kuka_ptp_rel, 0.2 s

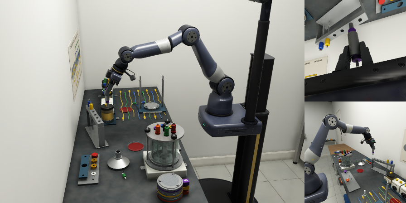R joints -9 42 56 -4 53 9, 713 85 1150, 48 1 -88, -2 100 0, 23. Torso joints 582. Base. Camera 673 1534 1713, -12 -91 -39, -99 13 0

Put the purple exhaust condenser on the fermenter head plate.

PTP_REL {A1 -4.19, A2 -4.32, A3 5.99, A4 -2.60, A5 -1.22, A6 5.40}
GRIP(16.5)
